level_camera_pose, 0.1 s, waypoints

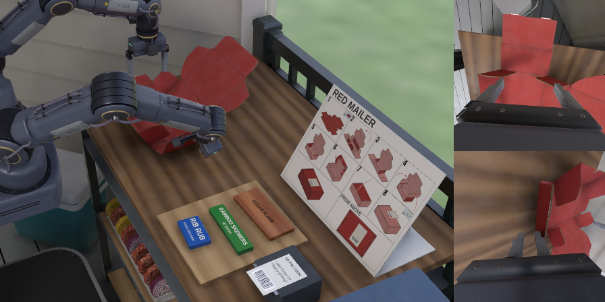R -70 1120 1443, -17 78 60, -48 -60 64, 24. L -247 1076 1765, -6 100 -3, 86 7 51, 106. Base. Camera 2043, 0 62 78, 100 -1 0
R482780611483578560452440564024 L438769691494600497586507551106 B500500500

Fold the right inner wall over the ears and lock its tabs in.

R482780611483578560452440564027 L438770691493600496586508551106
